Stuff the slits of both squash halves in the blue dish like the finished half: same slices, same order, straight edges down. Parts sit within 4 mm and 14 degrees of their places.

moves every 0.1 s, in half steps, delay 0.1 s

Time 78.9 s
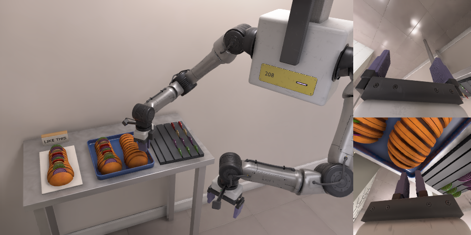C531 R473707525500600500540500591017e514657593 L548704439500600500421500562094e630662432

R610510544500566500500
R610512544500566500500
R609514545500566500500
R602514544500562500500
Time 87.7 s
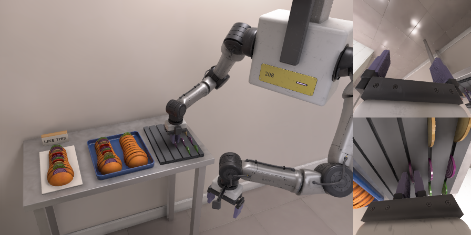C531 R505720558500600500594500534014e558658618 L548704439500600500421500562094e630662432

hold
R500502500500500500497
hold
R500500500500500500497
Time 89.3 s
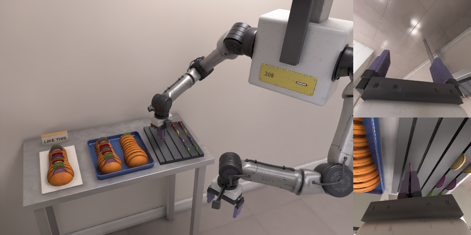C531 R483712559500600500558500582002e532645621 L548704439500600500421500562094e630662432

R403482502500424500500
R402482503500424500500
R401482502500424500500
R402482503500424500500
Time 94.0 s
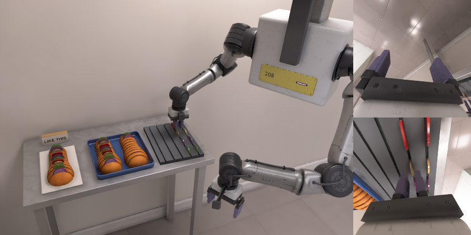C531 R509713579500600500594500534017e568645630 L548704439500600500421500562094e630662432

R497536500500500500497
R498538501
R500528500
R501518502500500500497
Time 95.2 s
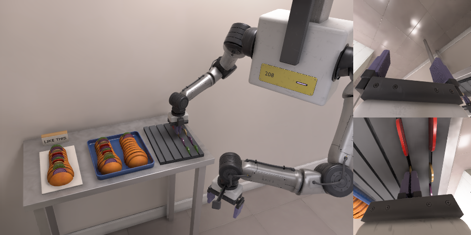C531 R508720579500600500594500534002e568647628 L548704439500600500421500562094e630662432

R485470495500486500500
R468484488500470500500
R439488476500450500500
R413484465500434500500e378476501
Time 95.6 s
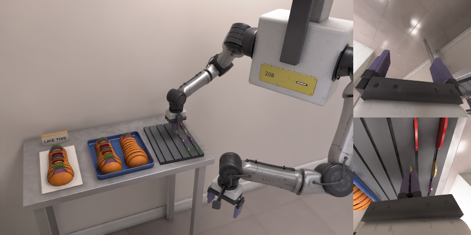C531 R502715576500600500585500552002e558644630 L548704439500600500421500562094e630662432

R399480458500426500500e362470491
R396480458500424500500e367466481
R399482458500424500500
R401482459500424500500
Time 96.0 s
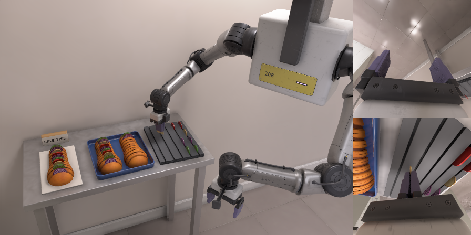C531 R481711568500600501546499589002e531638626 L548704439500600500421500562094e630662432

R401482459498424501500
R399482458498424501500
R399482458500424500500
R403482460500426500500
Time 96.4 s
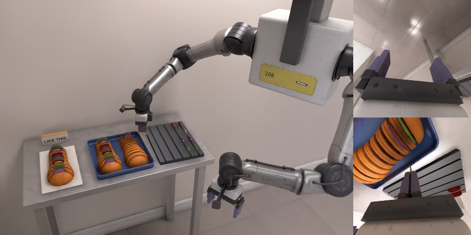C531 R463708560500600500500500600002e515633620 L548704439500600500421500562094e630662432

R427486471500440500500
R456492483500458500500
R482500492500478500500
R495506497
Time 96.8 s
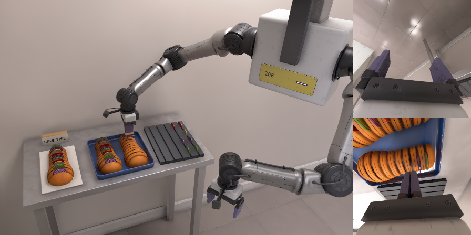C531 R449705555500600500462500593002e503630610 L548704439500600500421500562094e630662432

hold
hold
hold
R500518500
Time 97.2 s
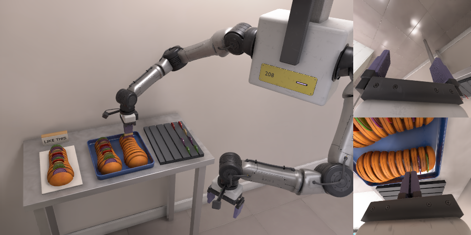C531 R449706555500600500461500592002e503631609 L548704439500600500421500562094e630662432

R499536498
R499542498
R499532498500500500511
R498520501
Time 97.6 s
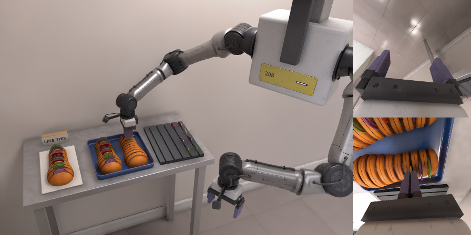C531 R448713555500600500461500592002e503635607 L548704439500600500421500562094e630662432

R500510500
hold
R500502500
hold
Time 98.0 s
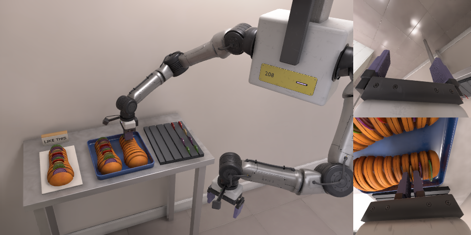C531 R448715555500600500461500592013e504637606 L548704439500600500421500562094e630662432

hold
hold
hold
hold
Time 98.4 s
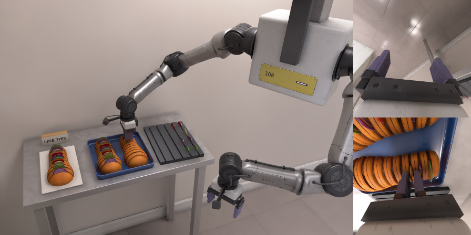C531 R448715555500600500461500592013e504637606 L548704439500600500421500562094e630662432

R500480500
R504464502500502500500
R512470511500514500500
R527492522500528500504
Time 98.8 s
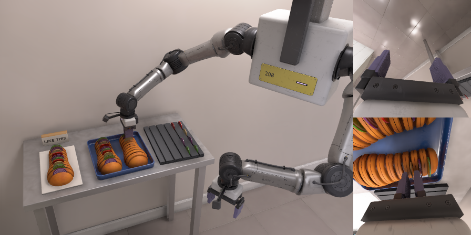C531 R449710555500600500462500593013e503634607 L548704439500600500421500562094e630662432

R555504542500550500500
R578506559500566500500
R592506568500574500500
R593506567499576498500
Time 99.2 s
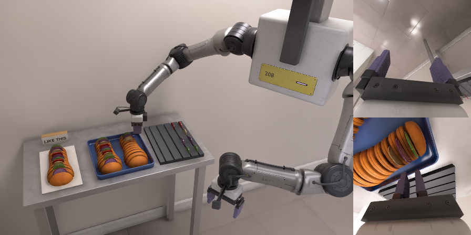C531 R461710565500600500500500600017e510631617 L548704439500600500421500562094e630662432

R592504568499578498500
R590504570500578500500
R590506570500576500500
R592506568502576499500
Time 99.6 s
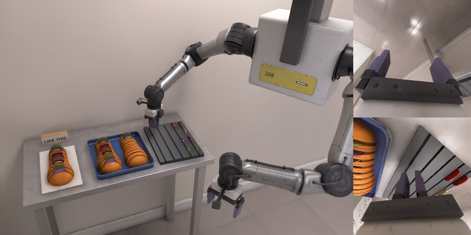C531 R480711579499600500553501585017e531632630 L548704439500600500421500562094e630662432

R592506568502576499500e646532518
R589506565500574500500e654542500
R569506548500558500500e630544484
R543504531500542500500e590540475
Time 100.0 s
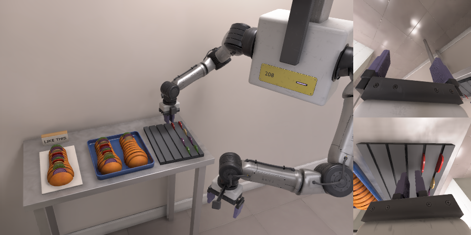C531 R499712592500600500589500546017e560638635 L548704439500600500421500562094e630662432

R516504512500522500500e545526479
R505508503e514512488
R500506500
hold
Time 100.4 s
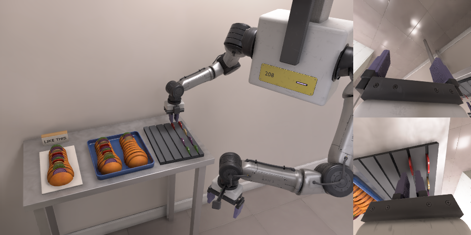C531 R503713595500600500594500533017e573643631 L548704439500600500421500562094e630662432

hold
R497502503
R495508507
R497520505
R498530501500498500497
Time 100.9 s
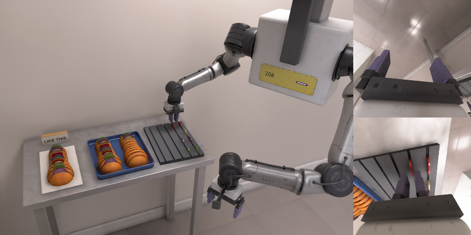C531 R502714596500600500594500534017e572643631 L548704439500600500421500562094e630662432

R500532500
R500526500500500500500
R500516500
R500508500500500500497
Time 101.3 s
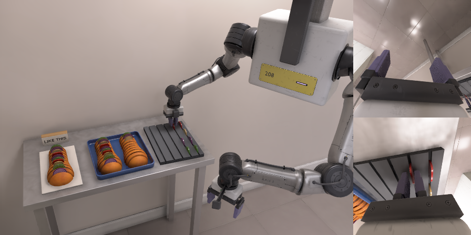C531 R502720596500600500594500534014e572646629 L548704439500600500421500562094e630662432

R500504500
R500502500500500500497
hold
R500500500500500500497
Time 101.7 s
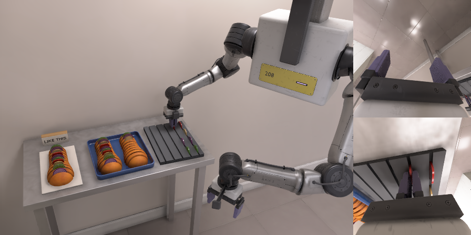C531 R502721596500600500594500534005e572647628 L548704439500600500421500562094e630662432

hold
hold
hold
hold
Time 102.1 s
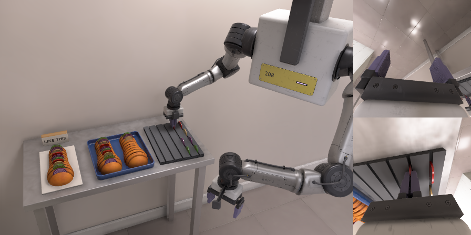C531 R502721596500600500594500534002e572647628 L548704439500600500421500562094e630662432

R500496500
R500480500500500500507
R499464498500498500500
R488468489500486500500
R473480476500472500500
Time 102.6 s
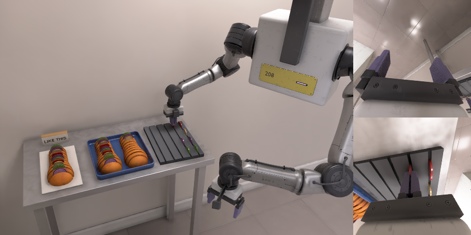C531 R502716596500600500593500536002e571644630 L548704439500600500421500562094e630662432

R446486454500450500500
R425484433500434500500
R411480423500426500500e366484493
R412480421500424500500
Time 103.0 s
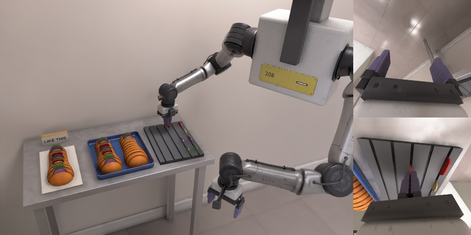C531 R493714587500600500578500563002e557643630 L548704439500600500421500562094e630662432

R413480422500424500500
R413482422500424500500
R413482422500424500500
R415482421498424501500
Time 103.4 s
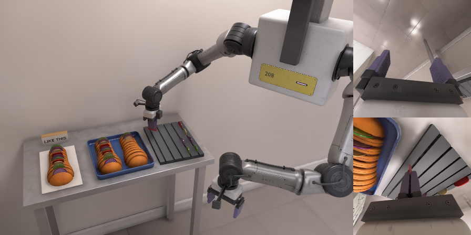C531 R474710571500600501533499594002e530639625 L548704439500600500421500562094e630662432

R415482421497424500500
R417484427500428500500
R436486445500442500500
R461494465500458500500
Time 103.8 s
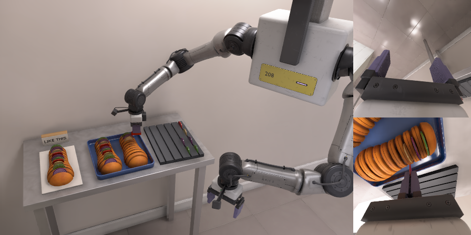C531 R456706555500600500480500598002e509636612 L548704439500600500421500562094e630662432

R484504485500478500500
R496506495
R500504500498498501500
hold
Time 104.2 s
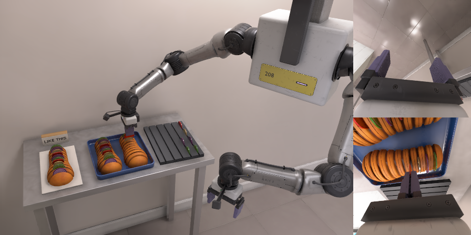C531 R451706550500600500461500592002e504636607 L548704439500600500421500562094e630662432

R500502500500500500500
hold
hold
R503518500
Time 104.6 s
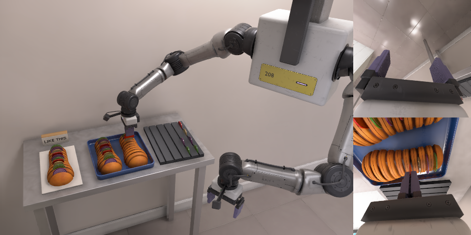C531 R451706550500600500461500592002e504636607 L548704439500600500421500562094e630662432

R504536499
R504540499
R500530500500500500511
R498520501
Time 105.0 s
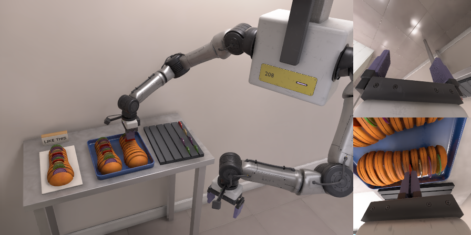C531 R451712550500600500461500592002e505639605 L548704439500600500421500562094e630662432

R500512500
hold
hold
R498500501
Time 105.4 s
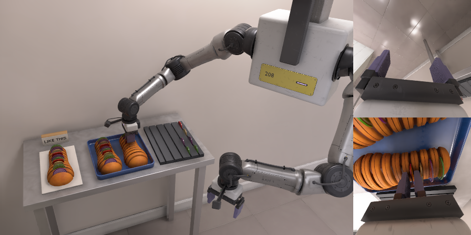C531 R451715550500600500461500592013e506641604 L548704439500600500421500562094e630662432

hold
hold
hold
R500480500
R503464500500502500500
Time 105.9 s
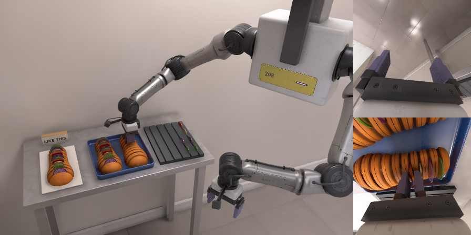C531 R451715550500600500461500592013e506640605 L548704439500600500421500562094e630662432

R513470502500514500500
R532492506500530500504
R566502511500550500500
R595504518500566500500
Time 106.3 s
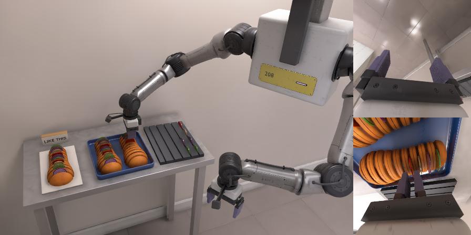C531 R454710551500600500471500596013e507638608 L548704439500600500421500562094e630662432

R608506520500574500500
R608506520500576500500
R607504518499578498500
R608504520499578498500
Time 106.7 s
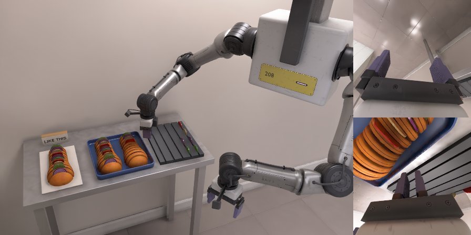C531 R475711554499600500520500598017e521642618 L548704439500600500421500562094e630662432

R609504519500578500500
R609504519502576499500
R607504518500576500500
R602504519500574500500
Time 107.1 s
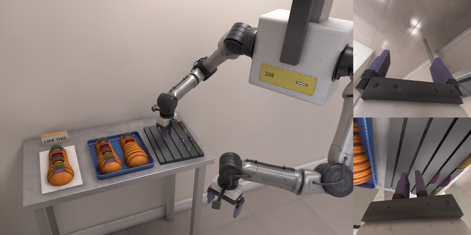C531 R497711558500600500569500573017e545650623 L548704439500600500421500562094e630662432

R578504514500558500500
R549504507500542500500
R521504503500522500500
R506506500
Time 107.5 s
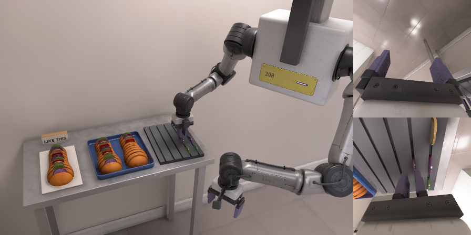C531 R514712561499600500593501537017e568654622 L548704439500600500421500562094e630662432

hold
hold
hold
hold
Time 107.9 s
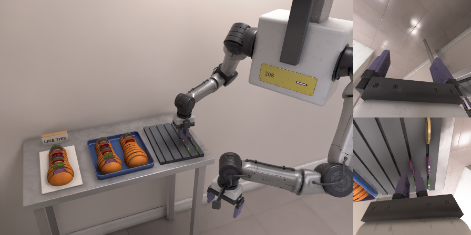C531 R515713561500600500594500534017e569655621 L548704439500600500421500562094e630662432

R500518500
R501536502500500500497
R501538502
R500528500
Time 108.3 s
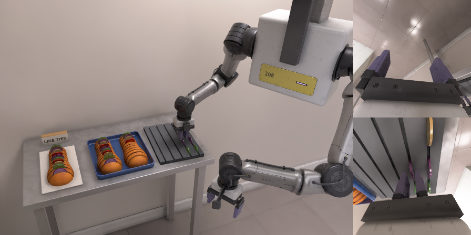C531 R515717561500600500594500534017e570656620 L548704439500600500421500562094e630662432

R498516501
R500510500
R500504500500500500497
hold
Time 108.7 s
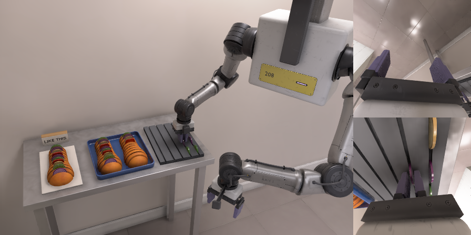C531 R515721562500600500594500534011e570657619 L548704439500600500421500562094e630662432

R500500500500500500497
hold
R500500500500500500497
Re493496504
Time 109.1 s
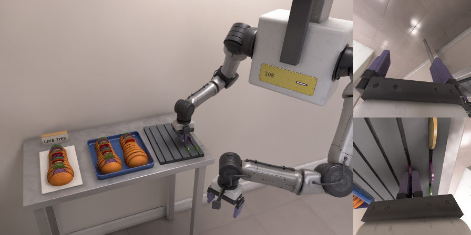C531 R515721561500600500594500534004e570657619 L548704439500600500421500562094e630662432

hold
hold
R500480500
R499464498500498500507
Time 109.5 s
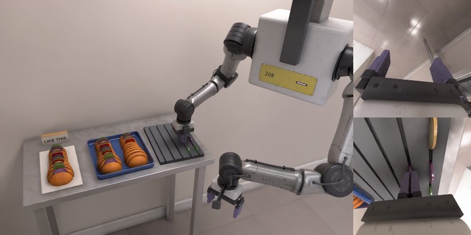C531 R515720561500600500594500534002e569656620 L548704439500600500421500562094e630662432

R485468498500486500500
R468484494502470499500
R437488483502450499500
R409484476500434500500
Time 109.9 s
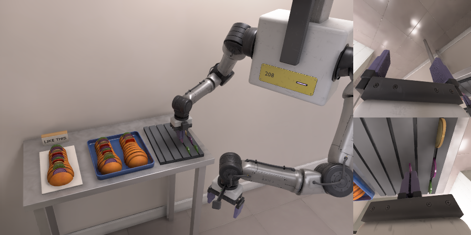C531 R510715561500600501588500547002e564654622 L548704439500600500421500562094e630662432

R394480470497426500500
R393480472499424498500e363460490
R396482472500424500500
R396480472500424500500
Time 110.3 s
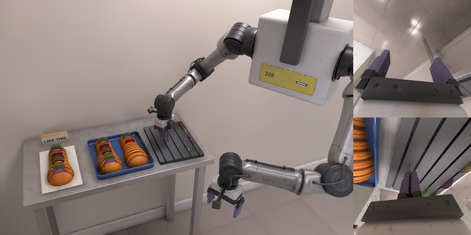C531 R489711555500600500552500585002e538649621 L548704439500600500421500562094e630662432

R396480472500424500500
R396480472500424500500
R396482472498424501500
R401482475498426501500
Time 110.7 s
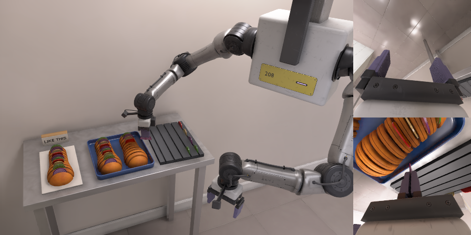C531 R467707549501600500500500600002e515640614 L548704439500600500421500562094e630662432

R423486479500440500500
R451492487500458500500
R481502493500478500500
R496506498
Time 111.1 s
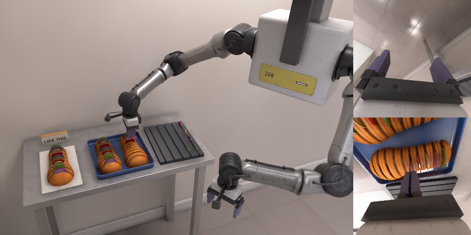C531 R453705545500600500462500593002e504636606 L548704439500600500421500562094e630662432

hold
hold
hold
R500520500500498500500
R500538500
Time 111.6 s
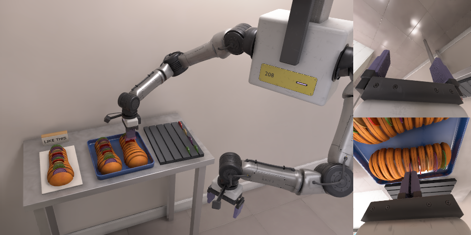C531 R453706545500600500461500592002e503637605 L548704439500600500421500562094e630662432

R502542499
R500532500500500500510
R497520500
R499512498
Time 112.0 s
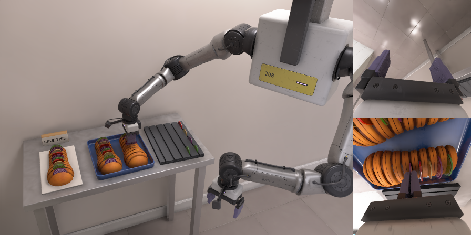C531 R453714545501600500460500592002e505641602 L548704439500600500421500562094e630662432

R500506500
hold
hold
hold
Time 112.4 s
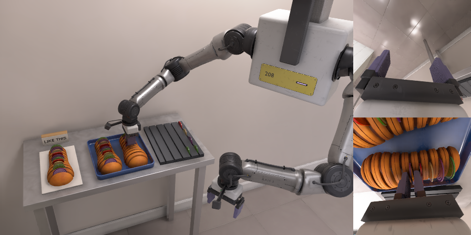C531 R453715545501600500460500592012e505642602 L548704439500600500421500562094e630662432

hold
hold
R500480500
R503464500500502500500
R514468501501514502500
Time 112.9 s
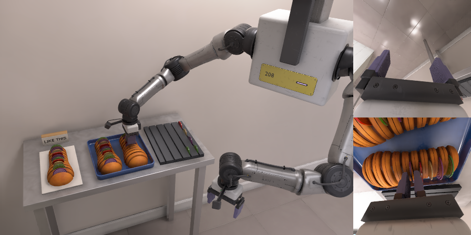C531 R453712545501600500461500592012e505641602 L548704439500600500421500562094e630662432

R535488501500530500505
R571502499500550500500
R599504498500566500500
R615504498500574500500
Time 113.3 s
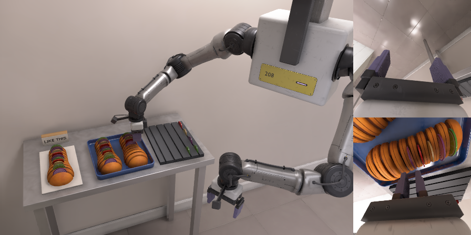C531 R463709545500600500486500599017e508640607 L548704439500600500421500562094e630662432

R616504499500578500500
R616506499500578500500
R616506499499578498500
R615506498499576498500
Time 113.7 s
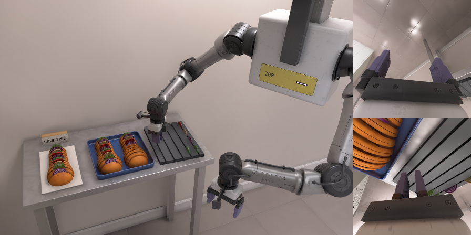C531 R487710545500600500540500592017e524647614 L548704439500600500421500562094e630662432

R615506498500576500500
R615506498500576500500
R611508499500574500500
R584506498500560500500
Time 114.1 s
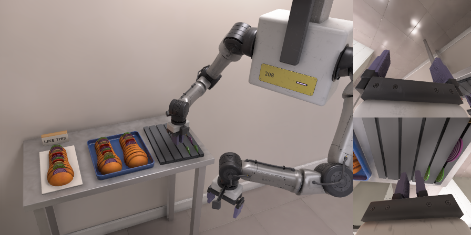C531 R514712544500600500585500552017e555659615 L548704439500600500421500562094e630662432

R554506498500542500500
R521506500500522500500
R507508502
R500506500
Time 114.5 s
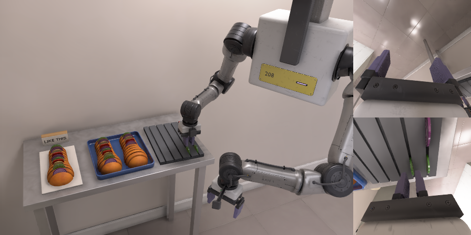C531 R521713544499600500594501534017e565662613 L548704439500600500421500562094e630662432

hold
hold
hold
R500516500
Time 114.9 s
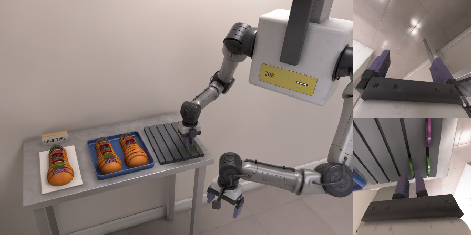C531 R521713544500600500594501534017e565662613 L548704439500600500421500562094e630662432

R499532498500502500497
R500536500
R502526499
R500516500
